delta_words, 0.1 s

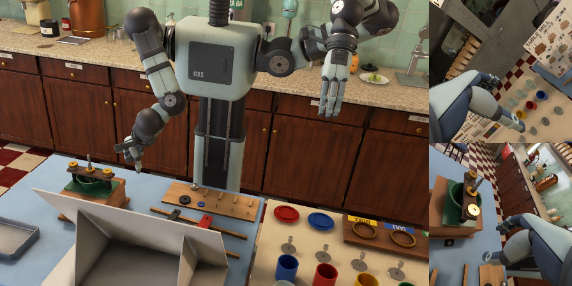R -195 603 889, 0 100 1, -53 -1 85, 48, tips 13 9 104, 20 69 105, 6 70 105, -8 34 55. L 262 331 761, 0 100 0, 25 0 97, 81, tips 13 10 103, 18 -89 104, 3 -89 105, -11 -90 102. Base. Camera 776, 3 51 86, 100 -6 0

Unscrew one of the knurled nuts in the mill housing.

R left 22 up 8 near 6 cw 26 close 1t500500500i500500500m500500500r500500500 L right 0 tipaway 0 B500500500
